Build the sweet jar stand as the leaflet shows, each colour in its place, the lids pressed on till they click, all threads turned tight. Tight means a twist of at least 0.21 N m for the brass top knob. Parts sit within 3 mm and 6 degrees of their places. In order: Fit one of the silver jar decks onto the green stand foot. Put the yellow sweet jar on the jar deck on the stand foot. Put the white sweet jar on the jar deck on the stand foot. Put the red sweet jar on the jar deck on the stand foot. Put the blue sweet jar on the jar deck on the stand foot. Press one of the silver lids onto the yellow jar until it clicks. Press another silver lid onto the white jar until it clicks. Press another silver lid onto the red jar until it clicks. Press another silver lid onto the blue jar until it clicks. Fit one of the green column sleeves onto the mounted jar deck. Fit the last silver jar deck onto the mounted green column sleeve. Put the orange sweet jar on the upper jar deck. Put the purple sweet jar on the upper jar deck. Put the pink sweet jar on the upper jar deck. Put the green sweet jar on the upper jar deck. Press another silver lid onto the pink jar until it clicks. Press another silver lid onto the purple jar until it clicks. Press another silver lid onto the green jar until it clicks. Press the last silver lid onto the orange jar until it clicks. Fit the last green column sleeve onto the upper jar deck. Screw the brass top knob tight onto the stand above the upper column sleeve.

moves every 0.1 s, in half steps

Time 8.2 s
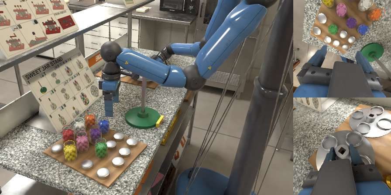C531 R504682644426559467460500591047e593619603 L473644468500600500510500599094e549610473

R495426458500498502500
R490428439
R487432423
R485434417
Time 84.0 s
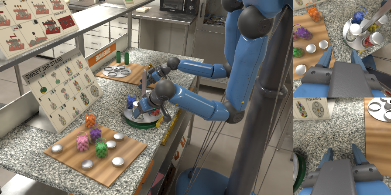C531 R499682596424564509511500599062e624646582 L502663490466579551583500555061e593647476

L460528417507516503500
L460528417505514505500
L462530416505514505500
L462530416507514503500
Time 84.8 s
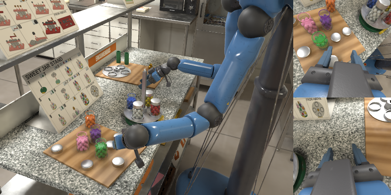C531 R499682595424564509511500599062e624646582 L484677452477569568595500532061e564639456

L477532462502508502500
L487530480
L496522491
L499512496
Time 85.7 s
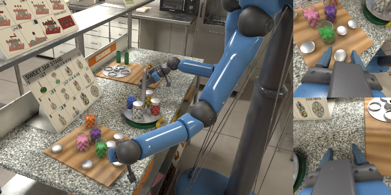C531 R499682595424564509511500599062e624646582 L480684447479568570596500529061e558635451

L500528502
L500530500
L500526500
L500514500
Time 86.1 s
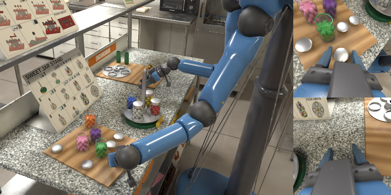C531 R499682596424564509511500599062e624646582 L480690447479568570596500529061e557635450

hold
hold
L500500500500500500460
L500500500500500500460
L500500500500500500460
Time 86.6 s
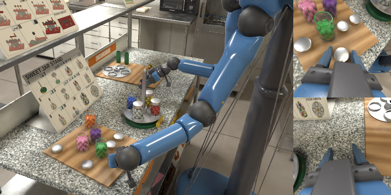C531 R499682596424564509511500599062e624646582 L480690447479568570596500529053e557635450

L502500500500500500460
L502500500500500500490
L500500500500500500490
L500490500500500500490
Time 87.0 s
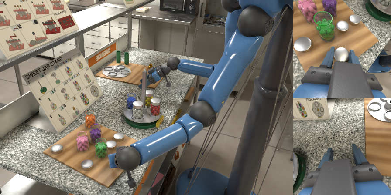C531 R499682596424564509511500599062e624646582 L480690447479568570596500529047e557635450

L500472502
L504458509500502500500
L507452523500506500500
L515452546500510500500
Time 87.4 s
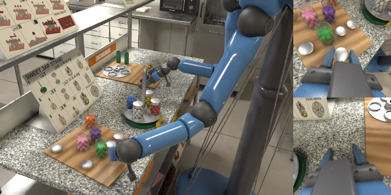C531 R499682595424564509511500599062e624646582 L481682449480569570596500527047e559636452

L520456567500512500500
L517462582502514500500
L509468592502516500500
L500470597502516500500
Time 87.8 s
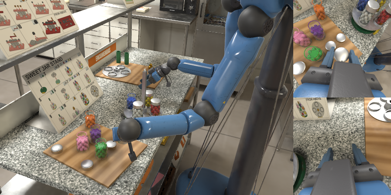C531 R499682596424564509511500599062e624646582 L484674466488569571599500517047e563640460

L493472596502516500500
L491470594502516500500
L490468592502516502500
L490466592500516502500
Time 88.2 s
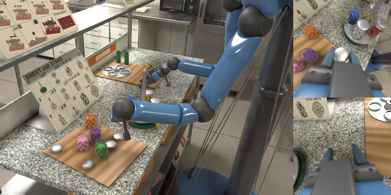C531 R499682595424564509511500599062e624646582 L482667488497568573600500505047e561640467

L493466594500516500500
L495466594500514500500
L495466594502514500500
L499468593502514500500
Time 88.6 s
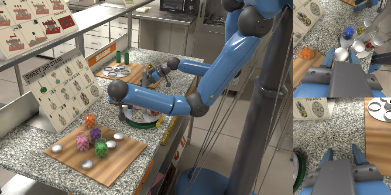C531 R499682596424564509511500599062e624646582 L481660509505568573600500493047e556638473

L509470592500514500500
L519476590500514500500
L529486584502514500500
L534496570502512500500
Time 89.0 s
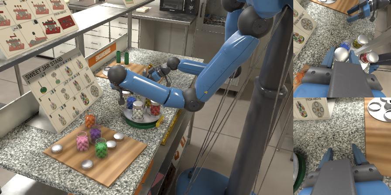C531 R499682596424564509511500599062e624646582 L484655529513569572598500482047e554637480

L531506554500510500500
L523516536500506500500
L512520518
L504516507
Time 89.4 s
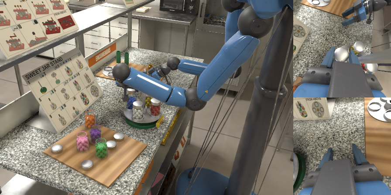C531 R499682596424564509511500599062e624646582 L490658538517568571597500477047e556638483

L500508502500502500500
hold
hold
hold
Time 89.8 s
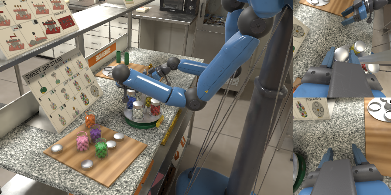C531 R499682596424564509511500599062e624646582 L490659538517568571597500477047e556638483

L502508500
L502516500500498502500
L500520500
L500520500
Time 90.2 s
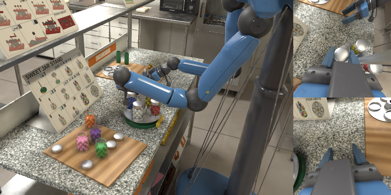C531 R499682596424564509511500599062e624646582 L490663538516568571597500477047e557639483

L500520500
L500522500
L500520500
L502518500
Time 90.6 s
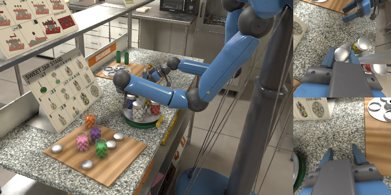C531 R500682595424564509511500599062e624646582 L490666538516568572597501477047e558639483

L502518500
hold
hold
L502506500
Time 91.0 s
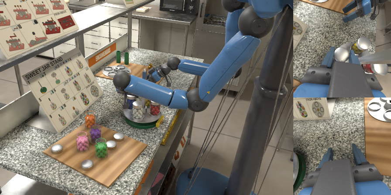C531 R500682596424564509511500599062e624646582 L490666538516568572597501477047e558639483

L502498500498500498514
hold
L500498502
hold
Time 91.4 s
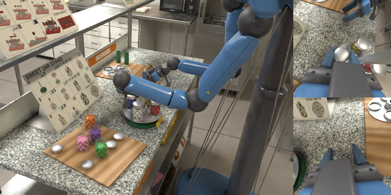C531 R499682595424564509511500599062e624646582 L490666538516568571597500477055e558639483

hold
hold
R498500502500500500488 L500496500
R494498518500502500500 L500480498
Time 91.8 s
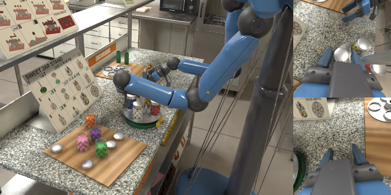C531 R499682596424564509511500599062e623646582 L490665538516568571597500477061e558639483

R488494536500506500500 L497462497
R481488560500510500500 L487456495504494499500
R475486580500512502500 L473460492506488499500
R474486592500514502500 L457472491510480498500
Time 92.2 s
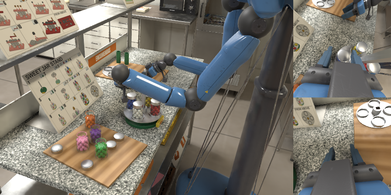C531 R495679611424564514519500598050e617647581 L485656536512566574599501484061e556638482

R475484598500516502500 L443482494512474497500
R478482601500516502500 L437490496514468499500
R480484603502516502500 L433492495516466500500
R484484602502516502500 L433490493515466501500
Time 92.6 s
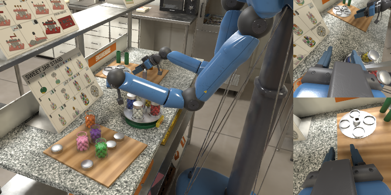C531 R490676633425562524530500595050e606647584 L471654535494557582600500508061e553637480

R486484602500516502500 L432488491515466503500
R486484602501516504500 L434488490515466505500
R484484602503516503500 L434488490515466505500
R484484602502516502500 L432488489515464505500
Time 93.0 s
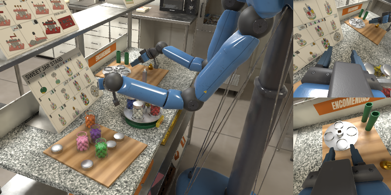C531 R486672656427560533541500591050e596646591 L456651533471547583594500533061e552636479

R484484602502516502500 L432488489513464505500
R486484602503516503500 L432488489514466507500
R486484602503516503500 L432490489514466509500
R487484595500516502500 L434490488512466509500
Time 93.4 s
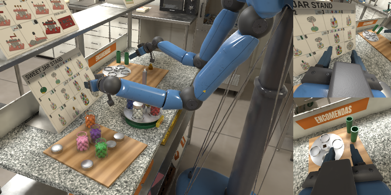C531 R483670676430559541550500586050e586643602 L443649531451538578585500553061e551636479

R488486589500514502500 L438490488510466510500
R486492573502510502500 L446492488510470508500
R484500557502508502500 L455492490508476508500
R484504538 L463494492506480507500
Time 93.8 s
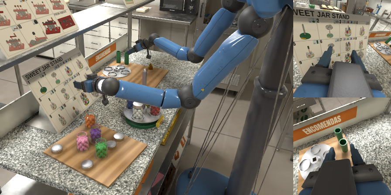C531 R479668694433557547558500582050e578638611 L429647528431527567570500572061e550635481

R486506522500502500500 L474496494503486505500
R494504508
L498498498500498500500
hold
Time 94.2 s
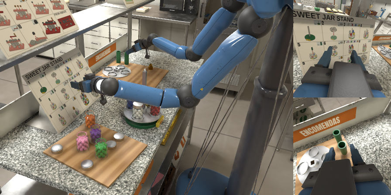C531 R478669696433557548558500581050e575636614 L426647528427526564566500575061e549634481

hold
R500500500
hold
L502502502
hold
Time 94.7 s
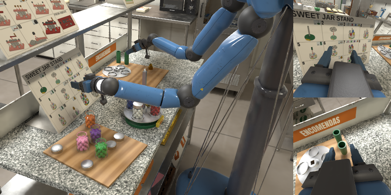C531 R478669696433557548558500581050e575636614 L427647528428526564566500575061e549634482

hold
hold
R491508506
R481518515500502500500
R473522518
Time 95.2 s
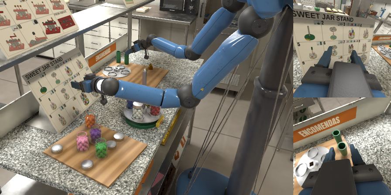C531 R476670697433557548558500581050e573635615 L427647528427526564566500575061e549634482

R473520518
R479518515
R484514512
R491506506
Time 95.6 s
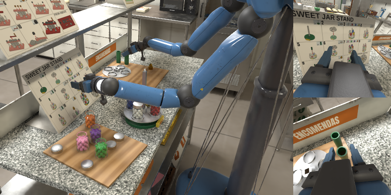C531 R471675701434557548559500581050e568630620 L427647528427526564566500575061e549634482

hold
hold
R502500500500500500460
R502500500500500500460
R500500500500500500460
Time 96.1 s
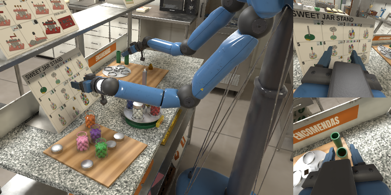C531 R470675702434557548559500581044e568630620 L427647528427526564566500575061e549634482

R500500500500500500460
R500500500500500500468
hold
R502496500
R502480500
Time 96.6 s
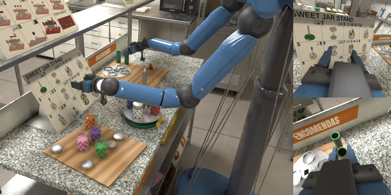C531 R470675702434557548559500581031e568630620 L427647528427526564566500575061e549634482

R500462498
R500452492500498500500
R503446479500494500500
R508444455500488500500
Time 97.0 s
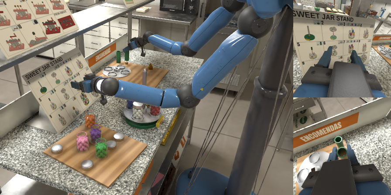C531 R471666699433558547557500582031e569632618 L427647528427526564566500575061e549634482

R511450432500482500500
R511454415500478500500
R513458405500474502500
R514464398500474502500
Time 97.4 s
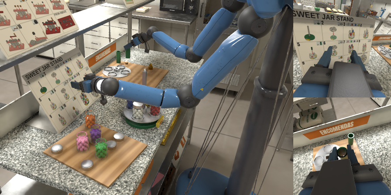C531 R473656684427558537546500589031e576638610 L427647528427526564566500575061e549634482

R516466398500474500500
R516464400500472500500
R514464400500472500500
R514464400500472500500
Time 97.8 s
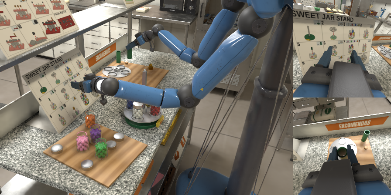C531 R477648659421557521525499597031e583642602 L427647528427526564566500575061e549634482

R516464398498474500500
R516464398498474500500
R516464400500472500500
R518464399500472500500
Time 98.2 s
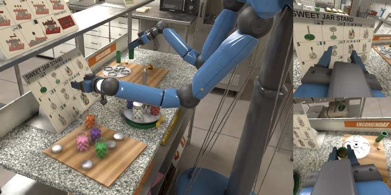C531 R481640637418558504505500600031e588644596 L427647528427526564566500575061e549634482

R518464397500472500500
R516466398498472500500
R516464400498474500500
R518466399500474500500
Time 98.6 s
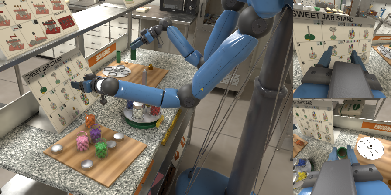C531 R485632615419557488485500599031e590645593 L427647528427526564566500575061e549634482

R520466397500472500500
R520464397498472500500
R518466399498472500500
R518466397500472500500
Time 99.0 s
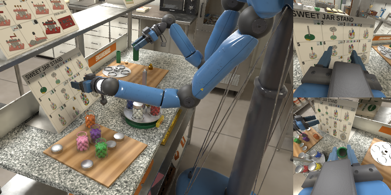C531 R489624592423557472465500594031e589645590 L427647528427526564566500575061e549634482

R520466397500474500500
R520464399500474500500
R520464399500472500500
R520466399498472500500
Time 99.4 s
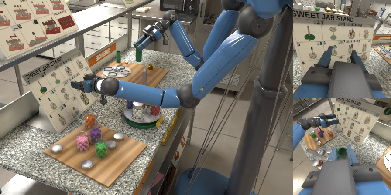C531 R493617570430558457447499585031e585644587 L427647528427526564566500575061e549634482

R520466399498472500500
R520464399498472500500
R520464401500474498500
R521468405500474498500
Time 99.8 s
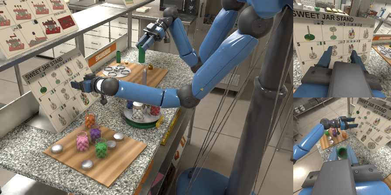C531 R498609548441558444431500573031e577642582 L427647528427526564566500575061e549634482

R519472412500476500500
R518482424498480500500
R515492439498484500500
R510502461500488500500
